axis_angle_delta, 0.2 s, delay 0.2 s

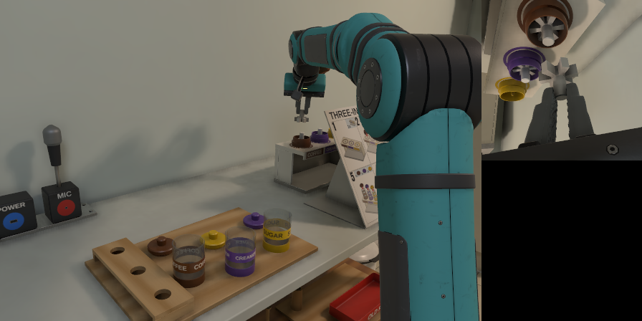R 577 -715 1053, 25 -53 -81, 90 43 0, 12. Camera 114 316 1249, 52 -79 -31, -83 -56 2

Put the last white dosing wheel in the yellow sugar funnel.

position: -2.4 -11.0 -1.1; rotation: -0.02 0.01 -1.00 7.9; gripper: 0.0
